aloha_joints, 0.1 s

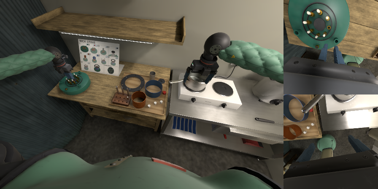R joints 71 61 -71 130 -95 97 -113, 586 -258 1125, 0 0 -100, 0 -100 0, 110. L joints 67 76 -81 95 83 -76 12, 706 634 959, 0 0 -100, -14 -99 0, 21. Torso joints 806. Base. Camera 137 9 1557, 60 5 -80, 9 -100 0
[1.162, 1.324, -1.418, 1.655, 1.446, -1.326, 0.201, 0.19, 1.244, 1.073, -1.236, 2.273, -1.665, 1.702, -1.975, 1.00, 0.806, 0.000, 0.000, 0.000]

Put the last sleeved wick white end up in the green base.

[1.185, 1.351, -1.464, 1.777, 1.431, -1.316, 0.300, 0.19, 1.244, 1.071, -1.236, 2.270, -1.665, 1.702, -1.975, 1.00, 0.805, 0.000, 0.000, 0.000]
